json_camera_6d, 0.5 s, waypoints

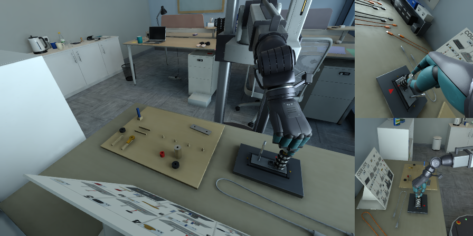R 297 81 435, 14 80 58, 5 58 -81, 0, tips 16 36 122, 15 64 122, 7 32 73, -8 29 67, -17 31 59. Base. Camera 443, -6 -81 -59
{"arm": {"position": [0.297, 0.081, 0.435], "rotation": [0.989, -0.140, -0.046, 0.045, 0.583, -0.811], "gripper": 0.000, "thumb": [0.016, 0.036, 0.122], "index": [0.015, 0.064, 0.122], "middle": [0.007, 0.032, 0.073], "ring": [-0.008, 0.029, 0.067], "little": [-0.017, 0.031, 0.059]}, "base": [0.000, 0.000, 0.000]}

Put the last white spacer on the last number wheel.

{"arm": {"position": [0.298, 0.083, 0.437], "rotation": [0.988, -0.147, -0.043, 0.053, 0.588, -0.807], "gripper": 0.000, "thumb": [0.017, 0.044, 0.120], "index": [0.017, 0.059, 0.122], "middle": [0.007, 0.032, 0.074], "ring": [-0.008, 0.029, 0.065], "little": [-0.017, 0.031, 0.060]}, "base": [0.000, 0.000, 0.000]}
